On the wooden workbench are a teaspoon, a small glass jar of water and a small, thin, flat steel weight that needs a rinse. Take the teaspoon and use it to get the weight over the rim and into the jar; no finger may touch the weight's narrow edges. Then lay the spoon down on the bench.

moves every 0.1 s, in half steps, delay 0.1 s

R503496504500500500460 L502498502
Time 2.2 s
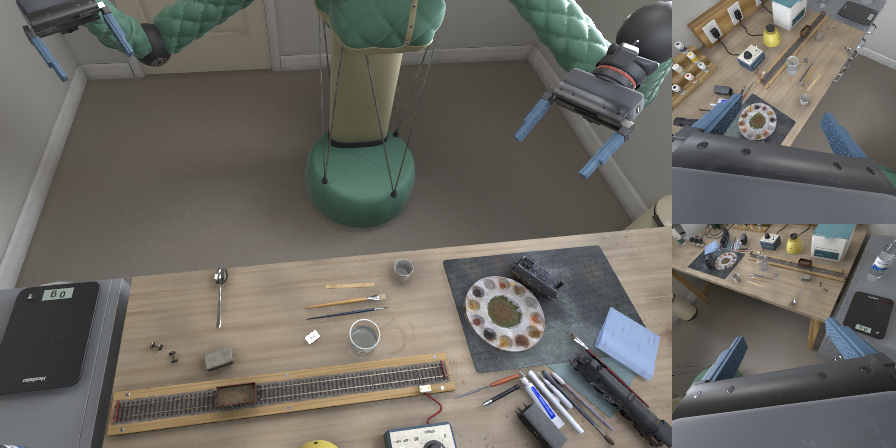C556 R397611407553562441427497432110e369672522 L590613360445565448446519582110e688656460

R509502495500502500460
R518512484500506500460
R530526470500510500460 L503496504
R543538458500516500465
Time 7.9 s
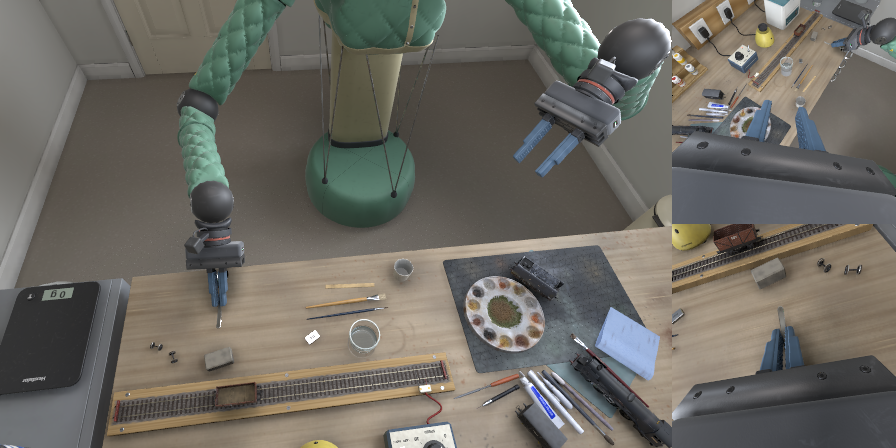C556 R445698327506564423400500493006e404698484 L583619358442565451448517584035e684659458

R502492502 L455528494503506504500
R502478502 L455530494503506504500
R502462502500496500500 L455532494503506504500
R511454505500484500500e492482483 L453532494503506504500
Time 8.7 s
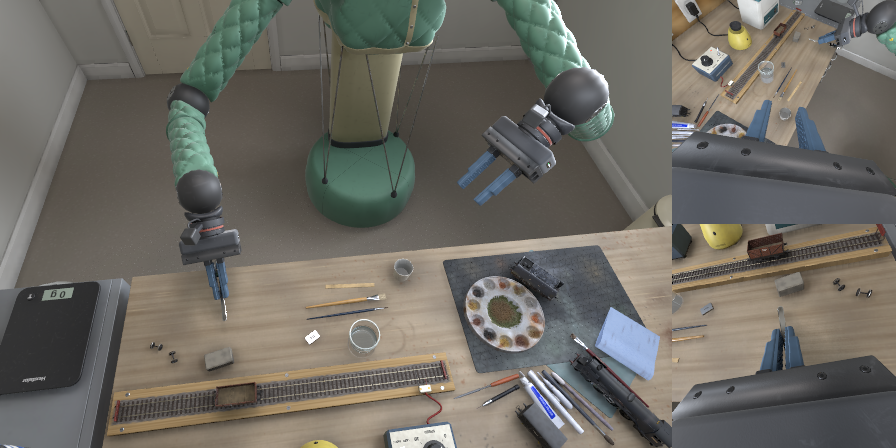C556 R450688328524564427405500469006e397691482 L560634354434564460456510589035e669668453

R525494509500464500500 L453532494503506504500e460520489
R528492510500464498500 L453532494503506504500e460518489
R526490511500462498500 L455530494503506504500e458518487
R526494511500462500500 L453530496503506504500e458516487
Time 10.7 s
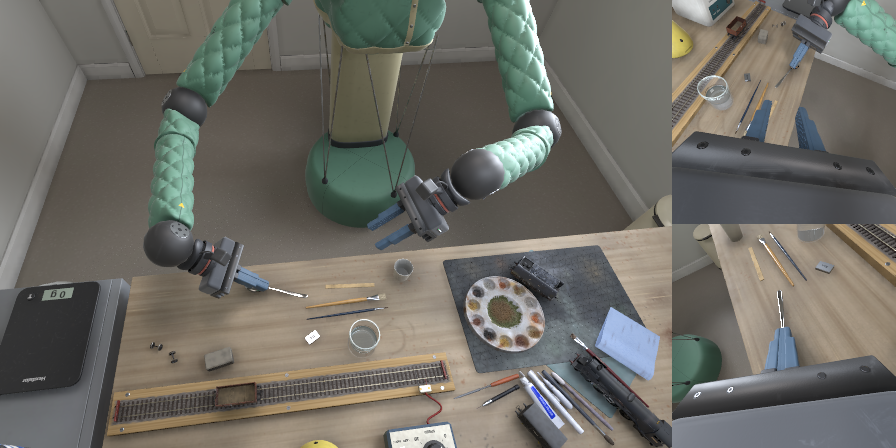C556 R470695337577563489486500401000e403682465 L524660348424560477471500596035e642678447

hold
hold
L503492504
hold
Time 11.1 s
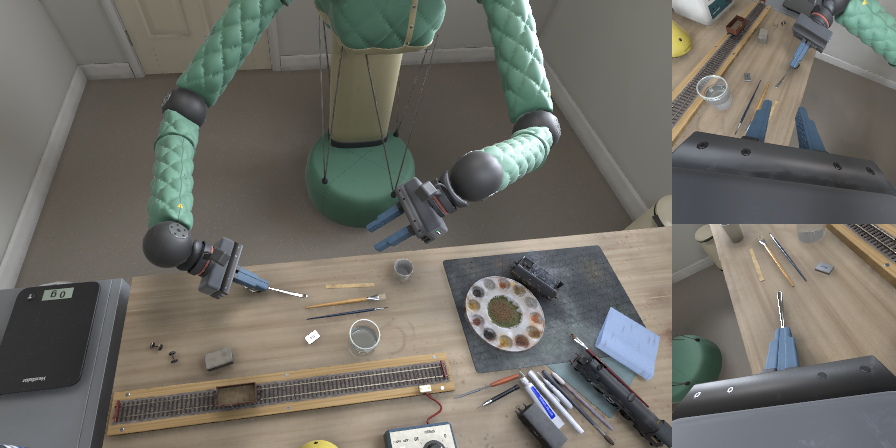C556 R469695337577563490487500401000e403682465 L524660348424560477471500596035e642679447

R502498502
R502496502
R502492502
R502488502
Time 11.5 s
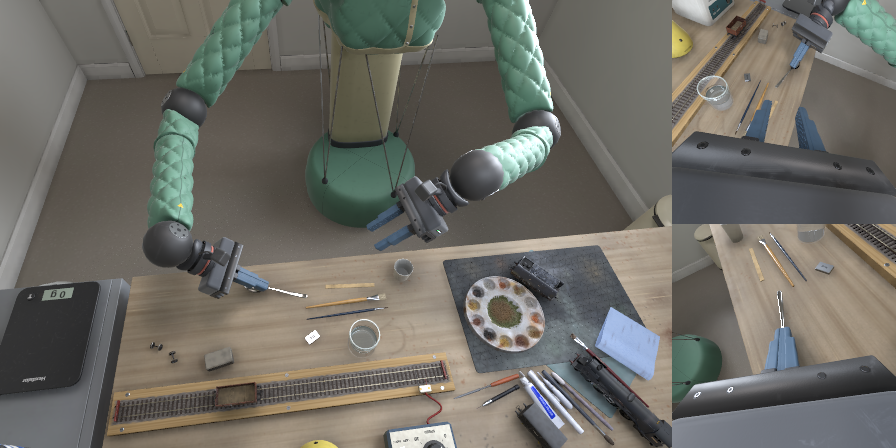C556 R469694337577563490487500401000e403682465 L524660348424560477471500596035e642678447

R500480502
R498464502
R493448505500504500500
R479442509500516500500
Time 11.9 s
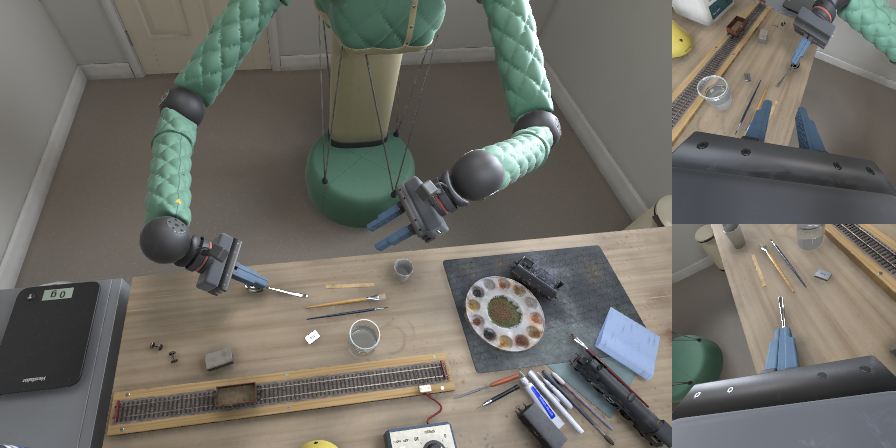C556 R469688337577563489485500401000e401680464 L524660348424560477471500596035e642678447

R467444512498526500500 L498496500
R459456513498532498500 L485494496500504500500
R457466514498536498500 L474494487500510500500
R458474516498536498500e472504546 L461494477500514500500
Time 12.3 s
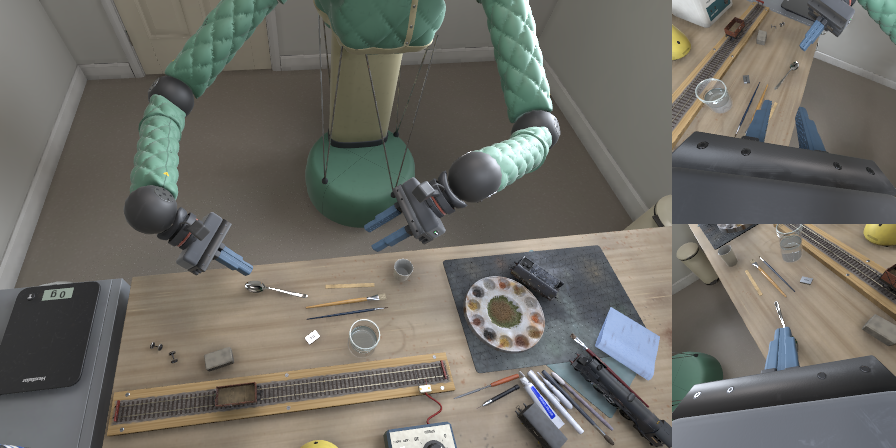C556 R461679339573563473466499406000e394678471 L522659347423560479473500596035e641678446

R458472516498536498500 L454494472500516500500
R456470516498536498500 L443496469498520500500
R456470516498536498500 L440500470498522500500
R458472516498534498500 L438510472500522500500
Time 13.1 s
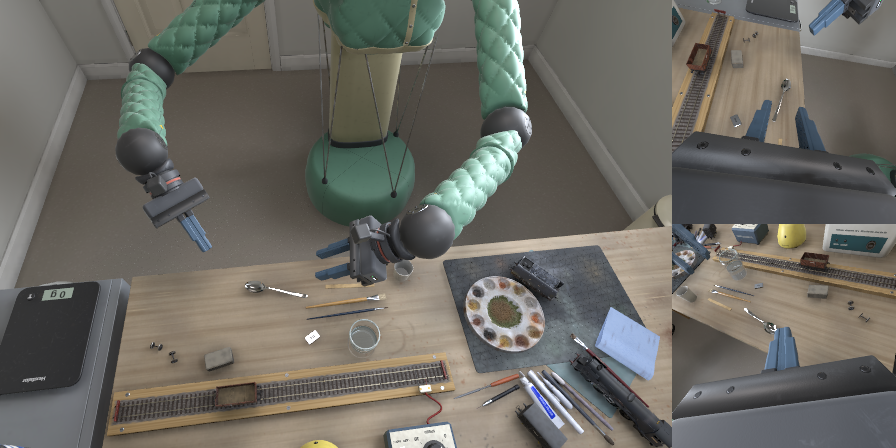C556 R442668345550560437423498437000e377672493 L496666334420560502503500600035e613665434

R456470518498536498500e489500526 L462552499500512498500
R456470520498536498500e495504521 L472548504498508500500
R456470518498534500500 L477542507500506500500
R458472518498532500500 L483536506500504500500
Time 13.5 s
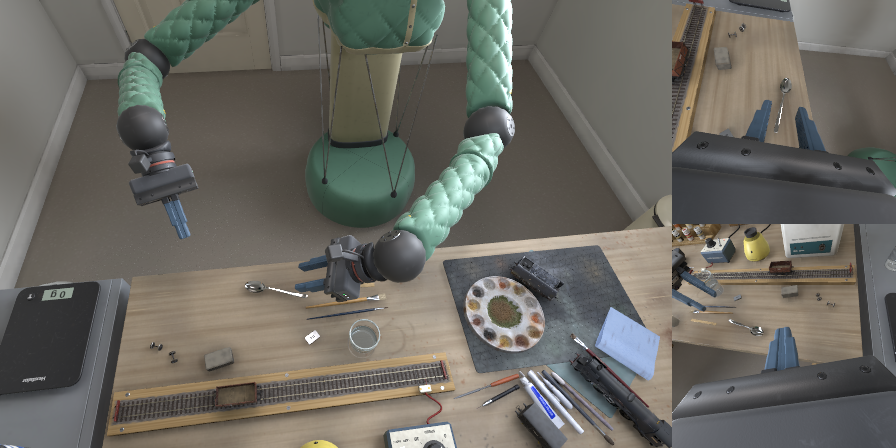C556 R431663349532558425408499460000e373670501 L488677334420560509511500599035e602665433

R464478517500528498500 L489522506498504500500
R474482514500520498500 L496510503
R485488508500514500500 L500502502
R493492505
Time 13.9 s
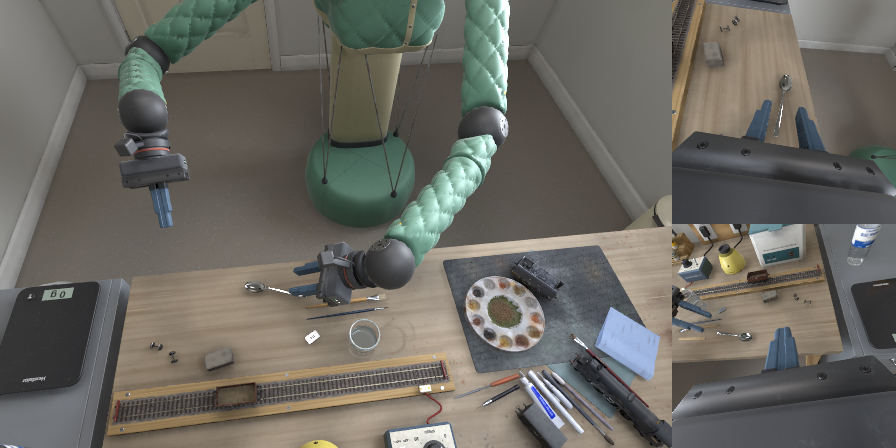C556 R424659351518558420403499477000e372671506 L485682334421560511514500599035e599665434

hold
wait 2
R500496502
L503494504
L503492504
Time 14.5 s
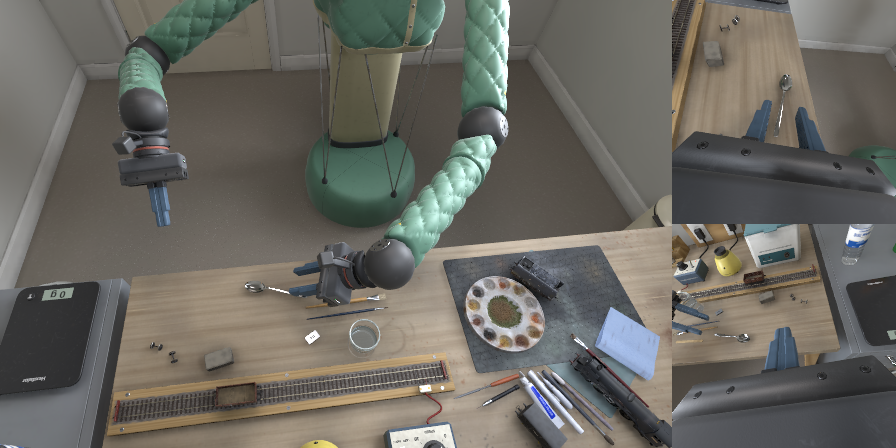C556 R423659352517558420402499479000e372671506 L485682334421560511514500599035e599666434

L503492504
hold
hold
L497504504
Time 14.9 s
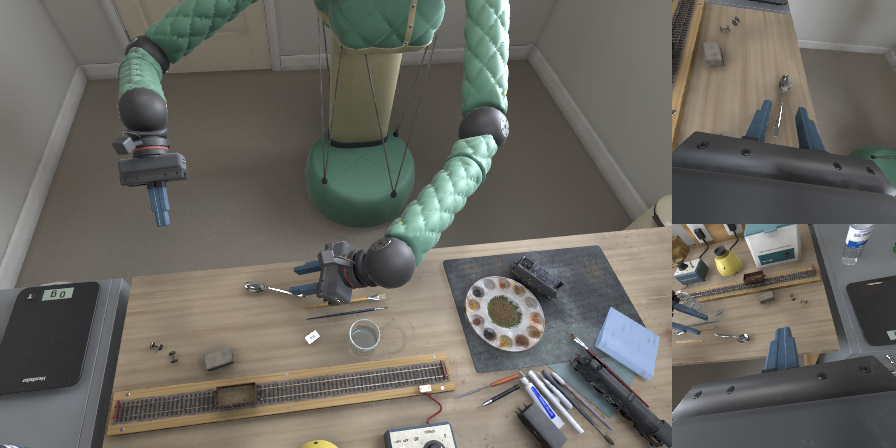C556 R423659352517558420402499479000e372671506 L486682335421560511514500599035e599666434

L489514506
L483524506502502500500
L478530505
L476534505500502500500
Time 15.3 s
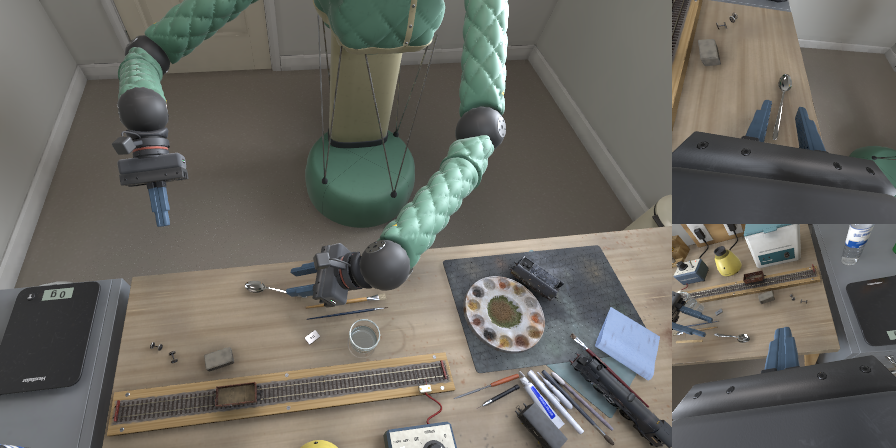C556 R423659352517558420402499479000e372671506 L483686335421560512515499599035e595666434

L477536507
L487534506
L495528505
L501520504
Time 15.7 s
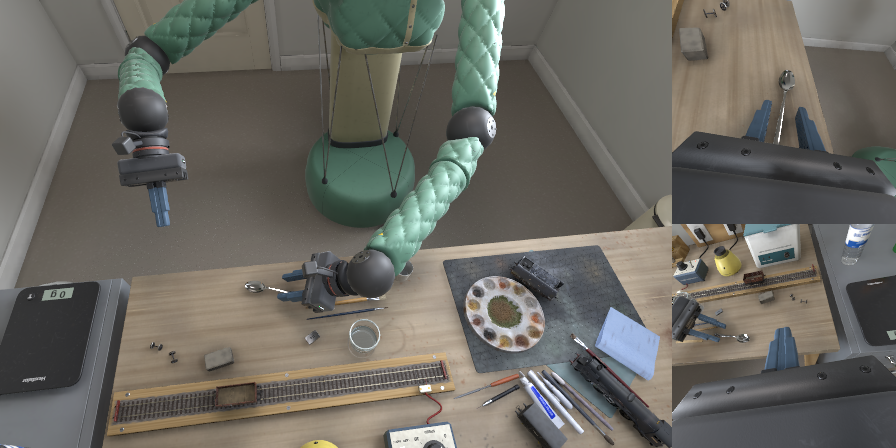C556 R423659352517558420402499479000e372671506 L478695336421560513515499599035e592668435

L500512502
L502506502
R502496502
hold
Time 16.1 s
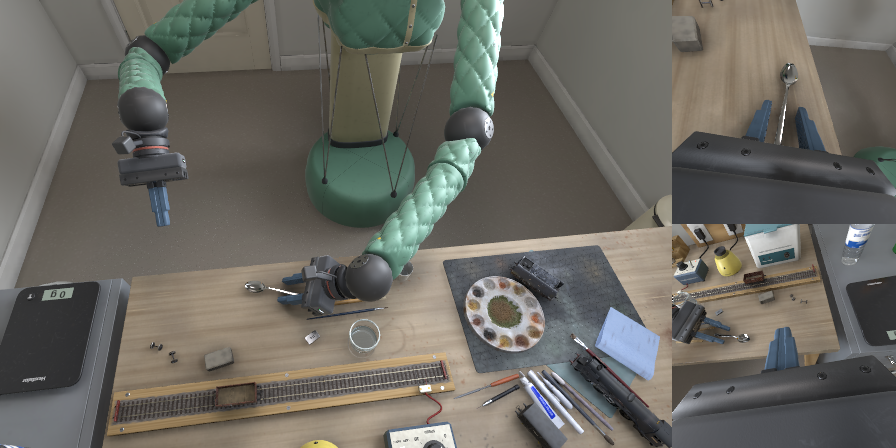C556 R423659352517558420402499479000e372671506 L478697336421560512515500599035e591668436

R502496502
R502496500500500500540 L501500504500500498465
R510500487500500500540 L503498504
R518506469498498500540 L503496504500500500500
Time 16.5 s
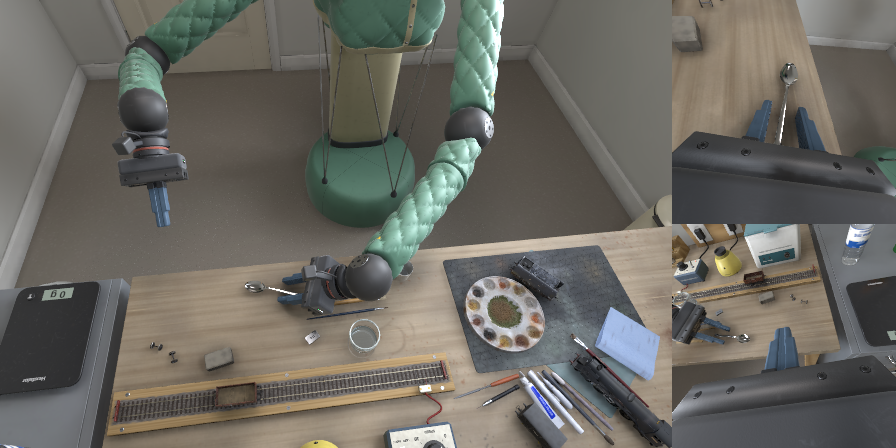C556 R424659350517558420402499479012e373671504 L478697336421561512515500599025e591668436

R529512448498494500540
R540514432500492500540 L503496504
R546518419500492500523
R547520413500490500500
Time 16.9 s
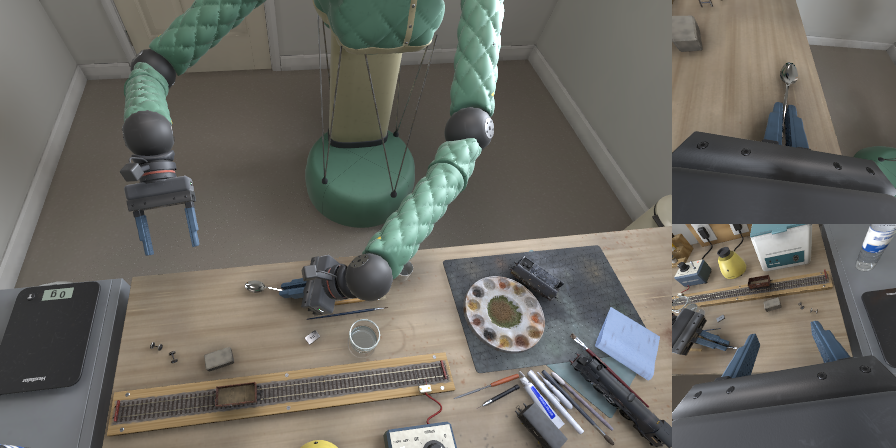C556 R430663338520558421403499474075e378674495 L478697336421560512515500599006e591668436

R547524415498490500500
R547528415498492500500 L500492502
R546532417500492500500 L500480502
R546536417500492498500 L501462506500496500500
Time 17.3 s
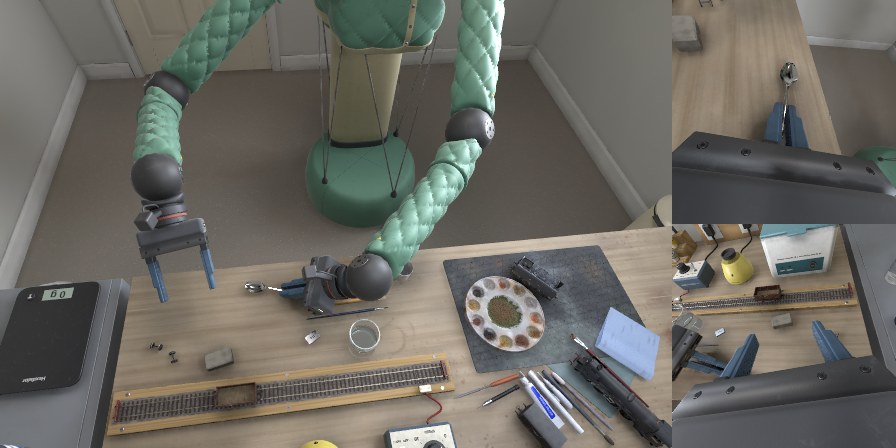C556 R440669318526558423405499468075e390678477 L478697336421560512515500599006e592668436

R537542429498492498500e570520436 L505456520502486500500e513516508
R531546443498494500500 L509460537502478502500
R521538463 L511476553502472502500
R511526478 L510492561502468502500
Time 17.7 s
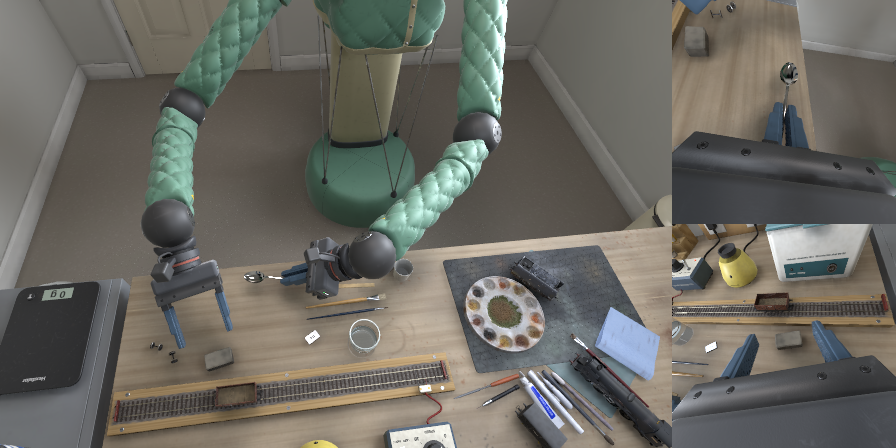C556 R448679303531557424407500463075e402681464 L479689341420560503503499600006e599673438

R505514489500500500500 L511500565502468502500
R502504498 L511502565502468502500
L511502565504468501500e534554544
L513504567504468501500e524554545
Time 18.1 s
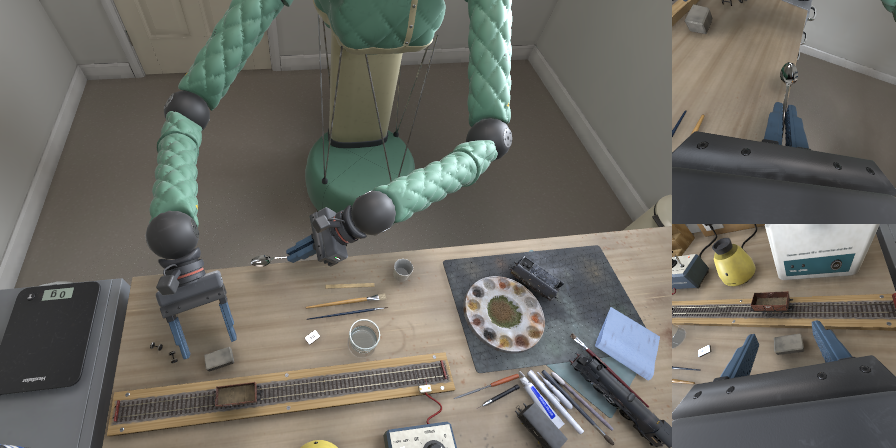C556 R449683300531557424407500462075e405682462 L482690357422560482475497597006e615689449

L512508559502468502500
L510512549502472500500
L508520531502482500500
L504522514500492500500
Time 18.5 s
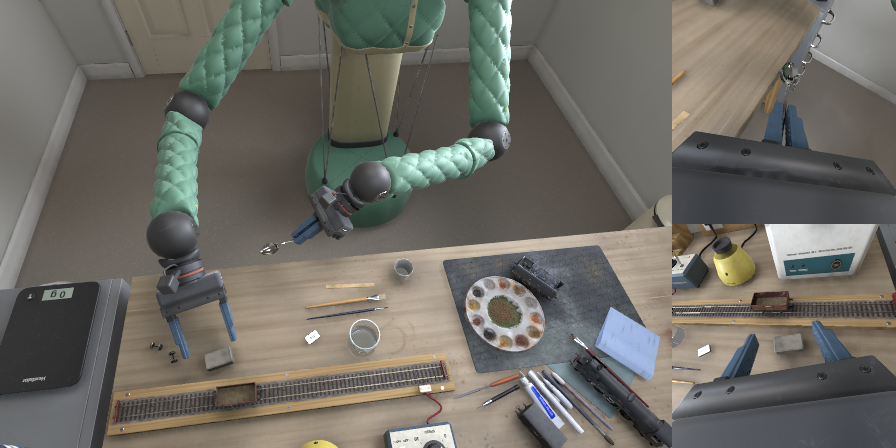C556 R449683301531557424407500462075e405682462 L484693367427560468456495590006e619699458

L501516504500496500500
L500504502
hold
hold
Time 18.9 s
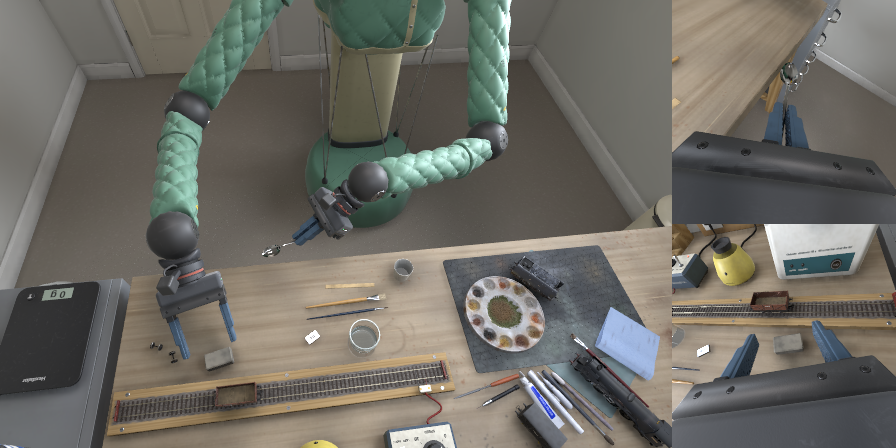C556 R449683300531557424407500463075e405682462 L484696367428560466454495589006e619700460

R506508497500502500500
R509524491500504500500
R510538487500506500500
R509544489498506500500
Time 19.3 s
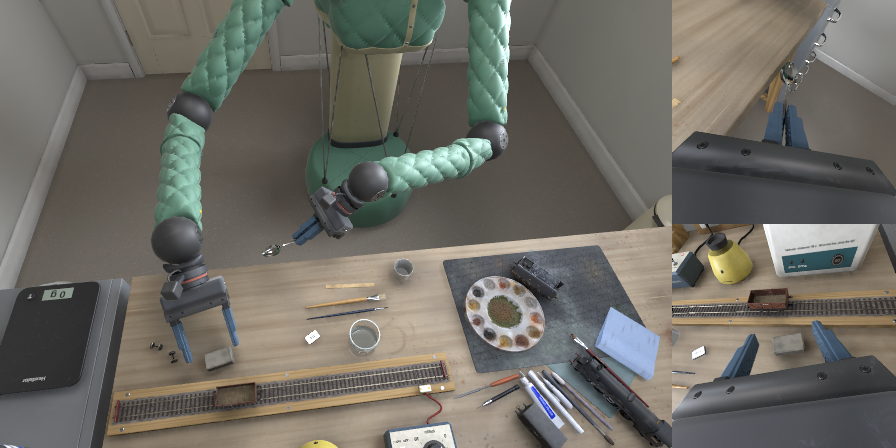C556 R450687299529557423407500464075e407683462 L484696367428560466454495589006e619700460

R505538495
R504526499500502500500
R502512502
hold
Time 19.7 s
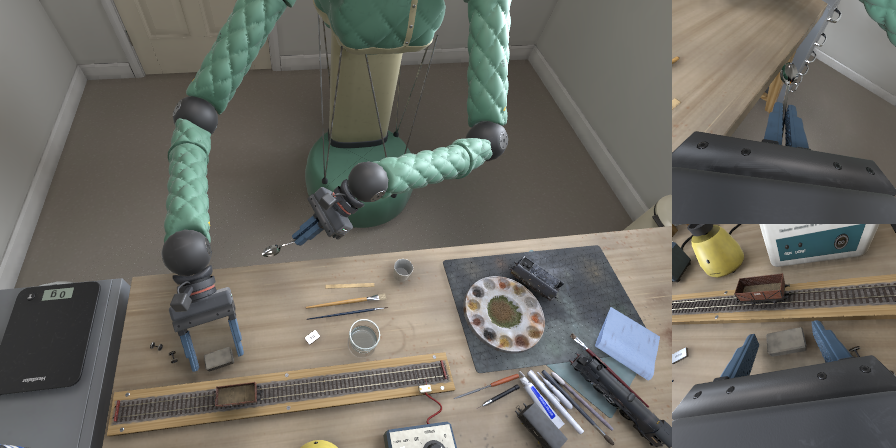C556 R451695297527557423406500467075e410686462 L484696367428560466454495589006e619700460

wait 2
R500496502500500500460
R500496502500500500460
R503496504500500500460
hold
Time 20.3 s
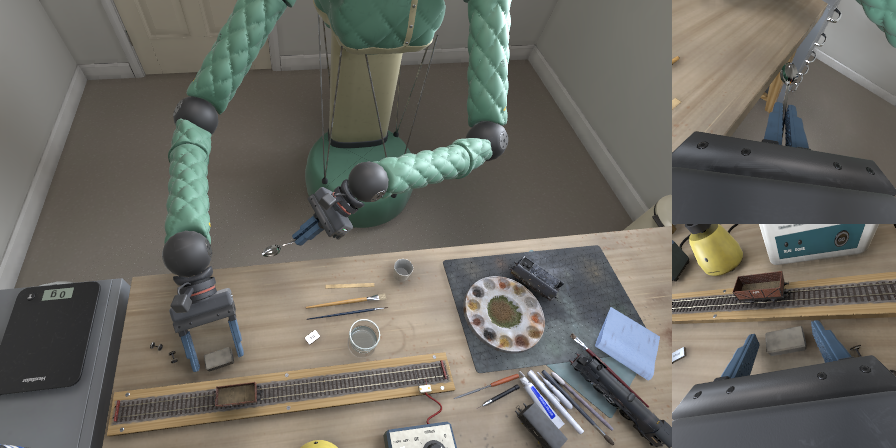C556 R451695297527557423406500467063e410686462 L484696367428560466454495589006e619700460

R502496502500500500460
R500496502500500500490
R500496502500500500490
R500496502500500500490
R502496502498500500490
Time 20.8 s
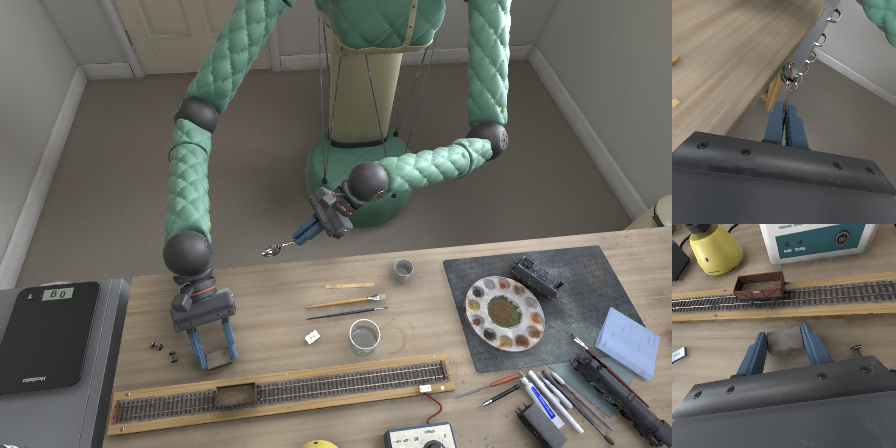C556 R451695297527557423406500467047e410686462 L484696367428560466454495589006e619700460

hold
R502496502500500500500
hold
R503486504
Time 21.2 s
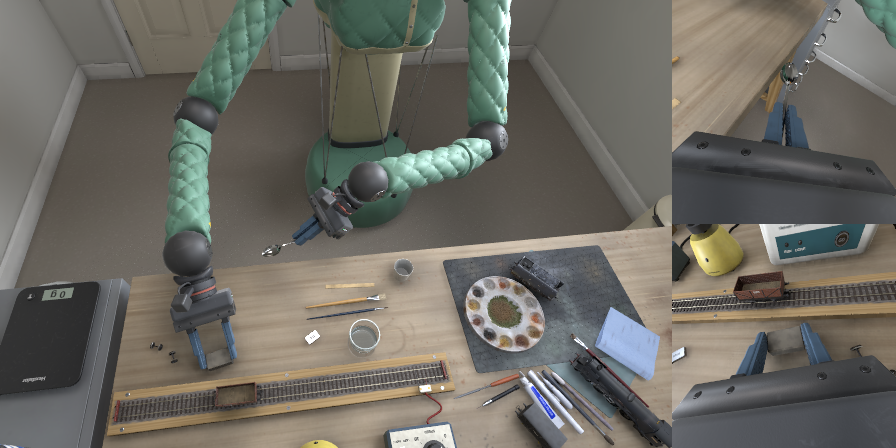C556 R451695297527557423406500467047e410687462 L484696367428560466454495589006e619700460

R506470503
R527464505500498500500
R562474510500494500500
R588486513500490500500
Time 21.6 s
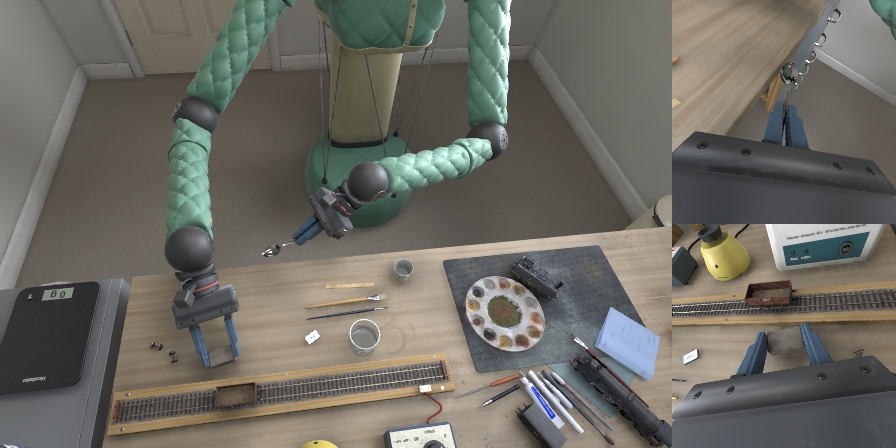C556 R455691298528557423406500466047e410686461 L484696367428560466454495589006e619700460

R596492512500490500500e544516478
R597492514500490500500e547518478
R599494515500490500500
R597494514498490500500
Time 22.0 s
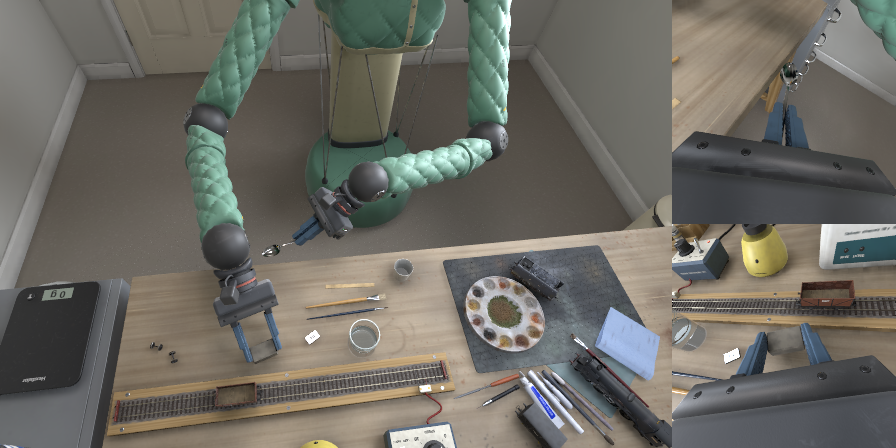C556 R476690300534557426409500459047e417689458 L484696367428560466454495589006e619700460

R593496514500490500500
R578496512500490500500
R558494509
R531494506500496500500
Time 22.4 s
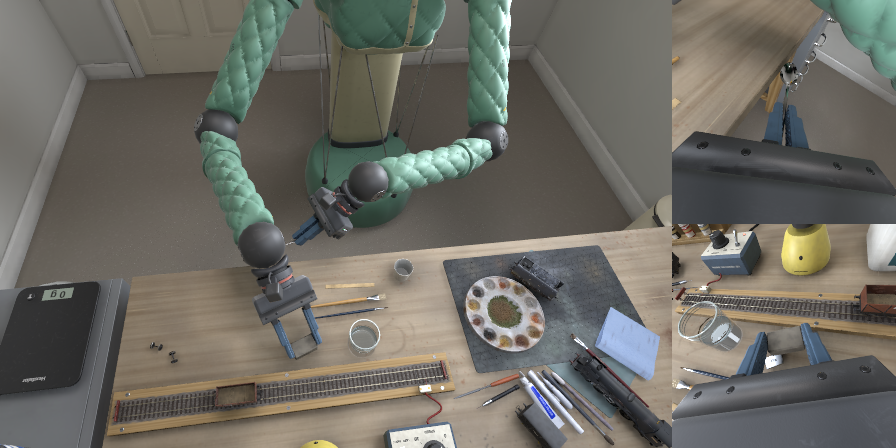C556 R495690303539557428412500452047e425691454 L484696367428560466454495589006e619700460

R515494504
R506494503
hold
hold
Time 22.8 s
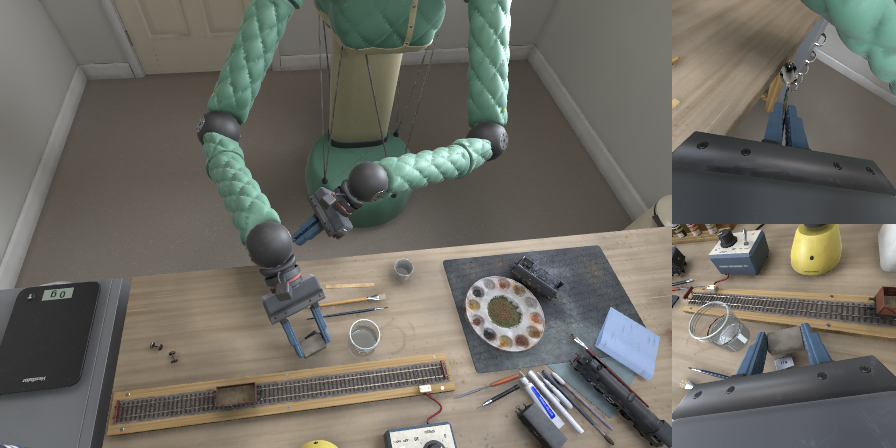C556 R497690303540557428413500451047e426691454 L484696367428560466454495589006e619700460

hold
R502500512500498500500
R501506522500494500500
R500510528500492500500
R500512528500492500500
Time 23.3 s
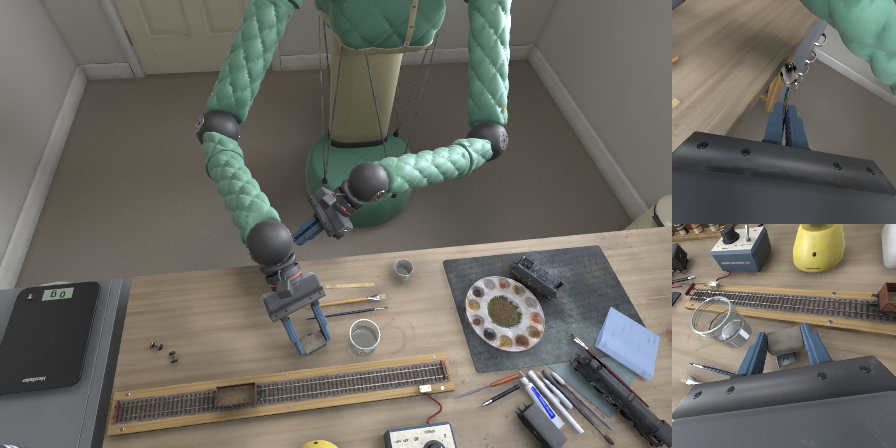C556 R497691305541557429414500450047e425692455 L484696367428560466454495589006e619700460

R501514520
R499512508
R488506500
R473500497
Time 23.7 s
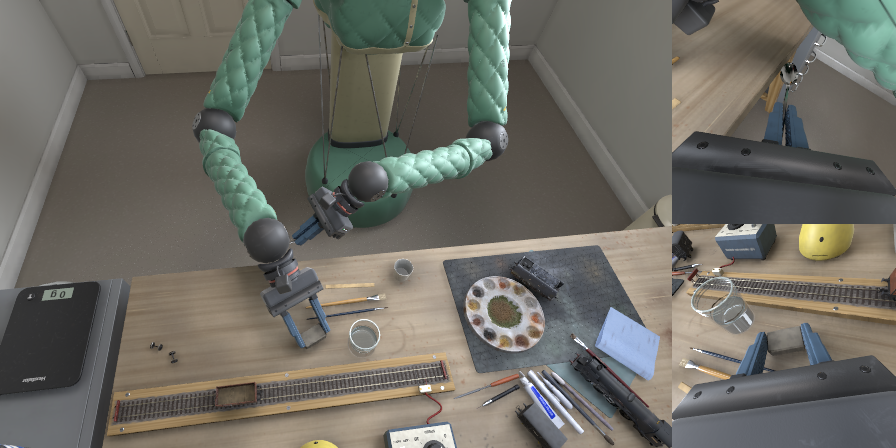C556 R497694309544557431415500447047e422693459 L484696367428560466454495589006e619700460

R455498496
R441498498
R432498507
R430498519e467494523
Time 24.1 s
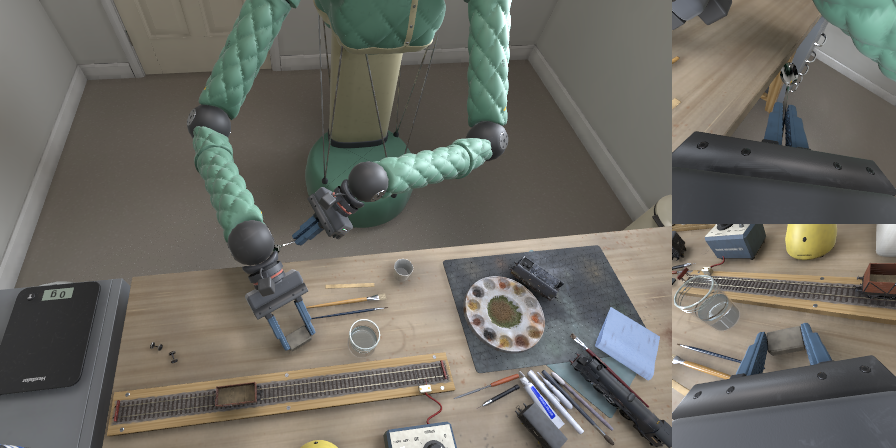C556 R488694308544557431415500447047e417691460 L484696367428560466454495589006e619700460

R436498537500500502500e464500533
R444498552
R458498562500510502500
R465498569500520500500 L500496502
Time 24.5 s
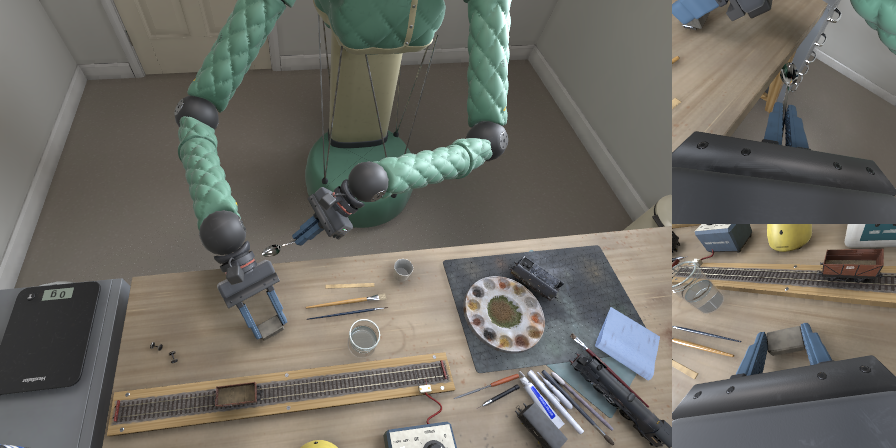C556 R474694314544557431415500447047e407690469 L484696367428560466454495589006e619700460

R471498572500524500500 L496498501
R471498572500524502500 L492500499
R474498566500522502500 L488500500
R476498562500520500500 L488502500
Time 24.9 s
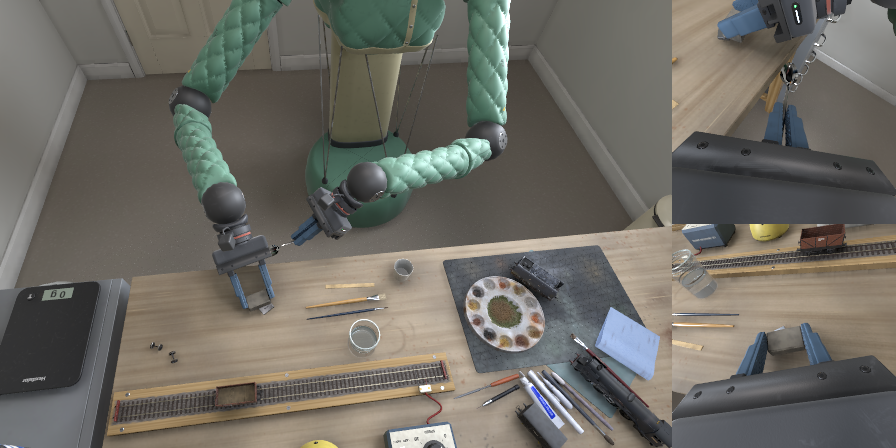C556 R466694329532557424408500461047e400694483 L483696367428560466454495589006e618700459

R482498549500516500500 L486502498
R487496536500512500500 L486502498
R494486519 L484502498
R501478504 L482502498500500502500
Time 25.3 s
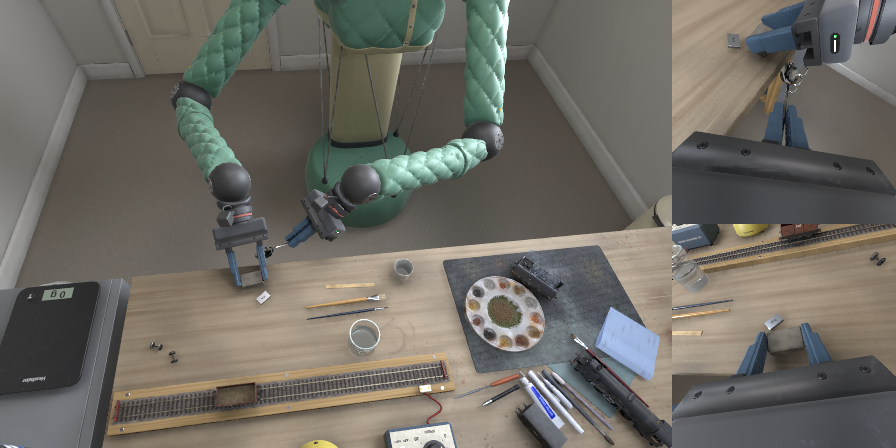C556 R461694340522557421404500473047e398697493 L479697366428560466454495589006e615700459

R508484487500494502500 L479502497
R515492474500488500500 L480504499
R516496470500484500500 L484502498
R514498472500484500500 L486502498
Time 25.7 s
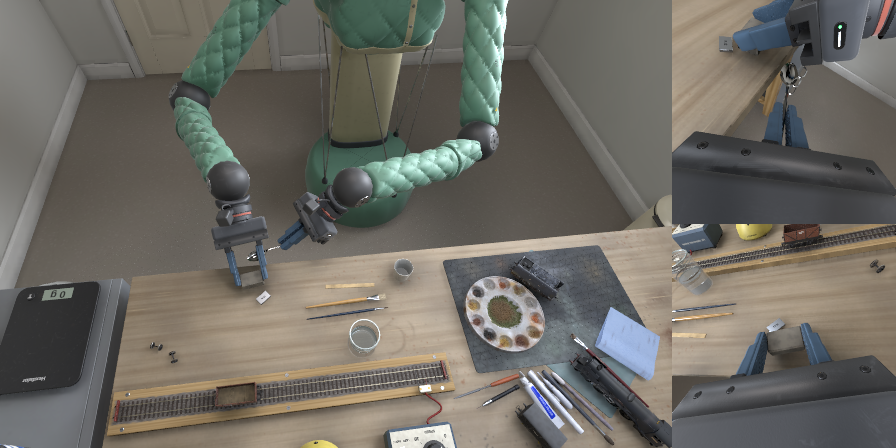C556 R463692338525557422405500469047e397695490 L475699365427560467455494589006e611699458

R510506485 L488498500498502500500
R504512497 L488498502
R498510512 L490498501
R493500523 L490500501
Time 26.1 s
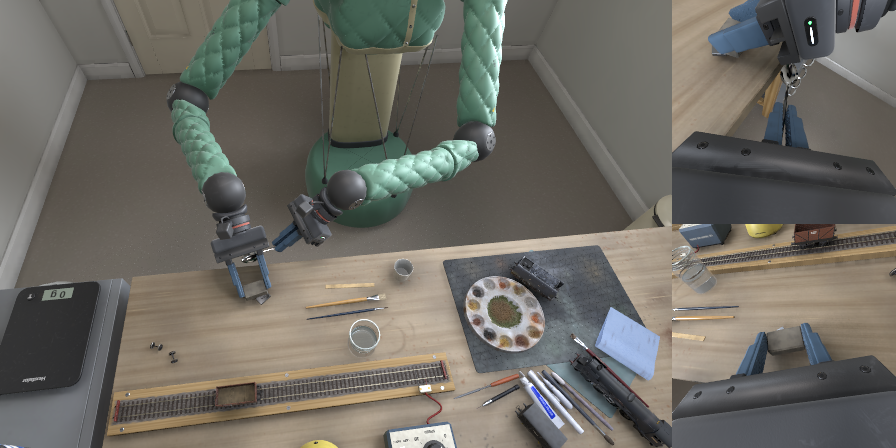C556 R464694334531557424407500463047e397694488 L471700364427560467455495589006e608699457

R493500523
R494500519
L502498500
hold
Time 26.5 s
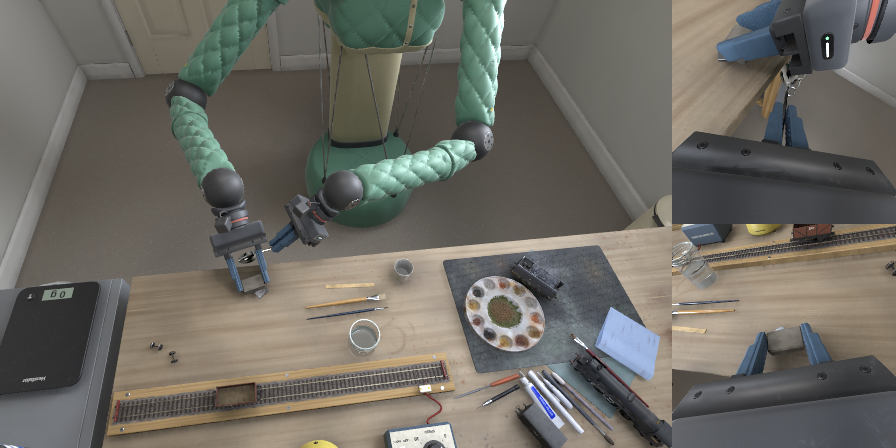C556 R463694337531557424407500463047e395694491 L470700364427560467455495589006e607699457

R501500504
hold
hold
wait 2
R501494504
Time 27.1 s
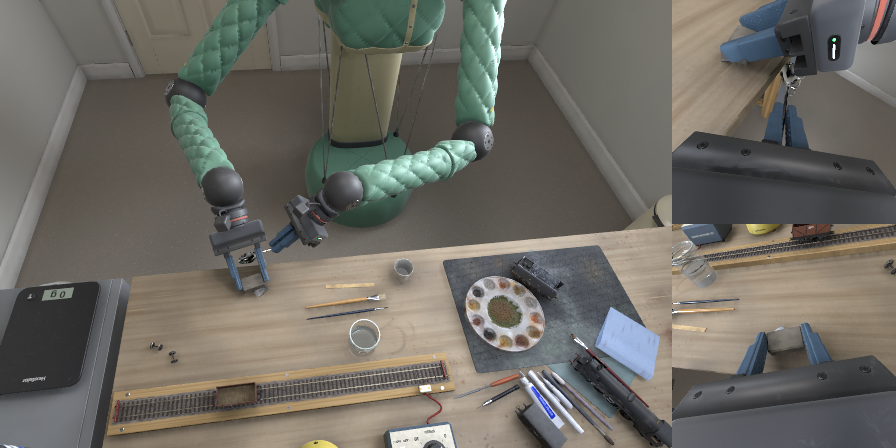C556 R463694338531557424407500463047e395693491 L470700364427560467455495589006e607699457

R502488502500498502500
R509480495500490502500
R516478486500482500500
R525488479500474500500
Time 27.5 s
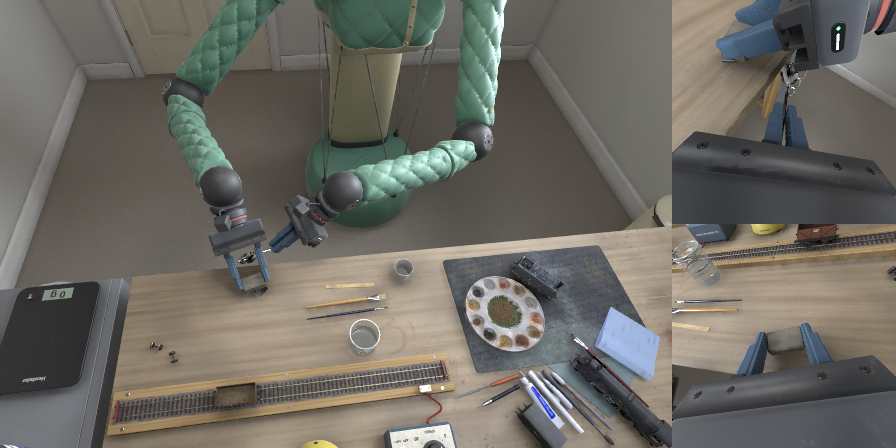C556 R464692337534557425409499458047e394692489 L470700364427560467455495589006e607699457

R535500477500468500500
R537502477502466500500
R537500477500466500500
R532500482500472500500
